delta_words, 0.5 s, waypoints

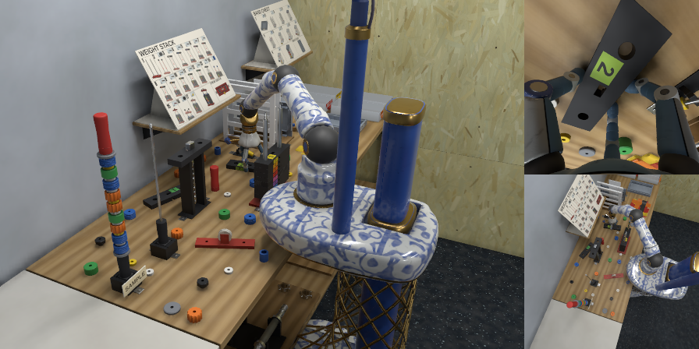R -52 940 1892, 0 100 1, 29 -1 96, 53, tips 0 -47 147, 18 18 145, -26 17 145. Base. Camera 955, 0 46 89, 100 0 0

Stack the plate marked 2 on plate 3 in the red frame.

R up 8 tipaway 0 close 15t500532492i495474492m503481495 B500500500
